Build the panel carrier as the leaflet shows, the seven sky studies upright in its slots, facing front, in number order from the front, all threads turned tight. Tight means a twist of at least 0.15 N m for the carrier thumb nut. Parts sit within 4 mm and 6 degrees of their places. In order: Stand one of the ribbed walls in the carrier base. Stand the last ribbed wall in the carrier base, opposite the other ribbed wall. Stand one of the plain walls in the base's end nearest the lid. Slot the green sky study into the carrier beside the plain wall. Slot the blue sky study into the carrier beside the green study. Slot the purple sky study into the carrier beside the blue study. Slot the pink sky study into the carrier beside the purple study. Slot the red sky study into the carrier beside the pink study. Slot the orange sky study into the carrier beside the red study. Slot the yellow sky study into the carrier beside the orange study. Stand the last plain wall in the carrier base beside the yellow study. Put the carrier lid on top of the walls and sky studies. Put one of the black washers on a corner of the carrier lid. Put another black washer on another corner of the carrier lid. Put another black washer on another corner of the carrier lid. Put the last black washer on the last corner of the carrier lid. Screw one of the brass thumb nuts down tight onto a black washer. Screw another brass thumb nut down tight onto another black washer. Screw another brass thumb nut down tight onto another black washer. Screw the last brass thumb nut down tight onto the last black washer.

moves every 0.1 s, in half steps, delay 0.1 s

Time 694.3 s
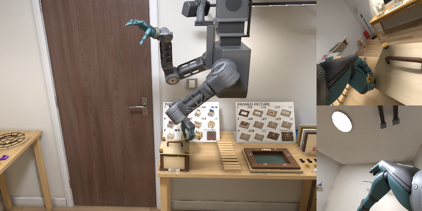C521 R470542630439533428453412500096t515488623i521606624m504606625r487607622e520624715 L543715659500600500432500574016t516468623i524437625m505438624r490457556e522644596

Lt501485495i499508498m500507498
L498498499t500492498i499504499m500503499
L498496499500498500500t500500499i499500500m500500499e506508492
L498494499500468500500t500502500i500498500m500498500e512520472
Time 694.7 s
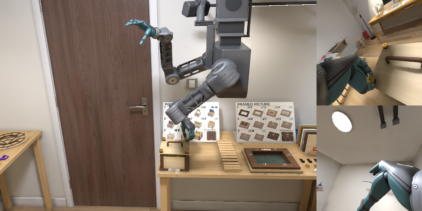C521 R470542630439533428453412500096t515488623i521606624m504606625r487607622e520624715 L543715659500600500432500574018t515469624i524436625m505437625r490457556e522645596

L499496497501424498500t500503500i500497500m500497500
L499498497501396498500m500498500
L499502497501388498500
L501502498503386499500i500500499
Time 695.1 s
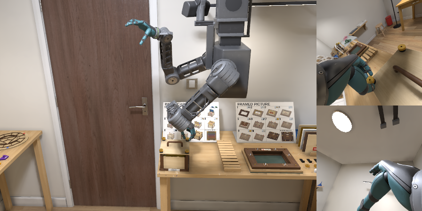C521 R470542630439533428453412500096t515488623i521606624m504606625r487607622e520624715 L543715658500600500404500526023t515472624i524433625m505435625r490457556e525650585

L501502498502386501500t500501500i500500499m500499500r500501502
L501500498501386498500i500499500
L502500501503386499500i500499501r500501503
L501502498503386499500t500501501m501498501r500501505
